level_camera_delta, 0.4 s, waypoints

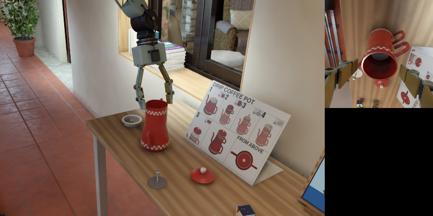R -2 560 1234, 18 94 -30, 86 0 52, 116. Camera 774, 2 43 90, 100 -4 0

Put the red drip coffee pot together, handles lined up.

R499456438509483504500
